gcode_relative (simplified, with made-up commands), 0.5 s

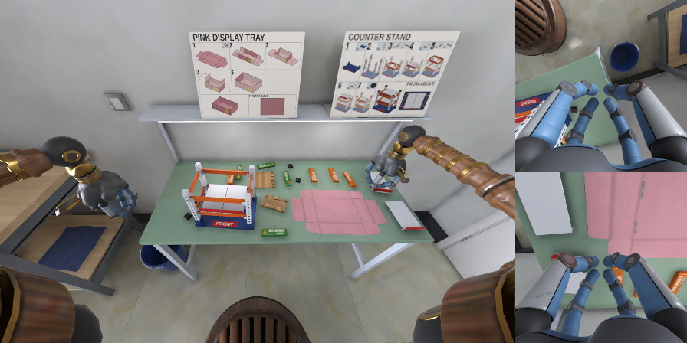R 677 -593 100, 0 1 -100, 73 69 0, 19, tips 0 -20 178, 19 0 179, -1 19 179, -19 0 179. L 474 519 187, 0 0 -100, -42 91 1, 22, tips 0 21 179, 21 0 178, 0 -20 179, -21 0 179. Base. Head 0 46. Camera 116 0 765, 70 0 -72, 0 -100 0

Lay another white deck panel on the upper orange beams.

T1 G91 G1 X16.0 Y-82.1 Z-23.4 A0.0 B0.0 C-8.1 S19.2
T2 G91 G1 X0.1 Y-0.3 Z0.1 A0.0 B0.0 C0.0 S21.5
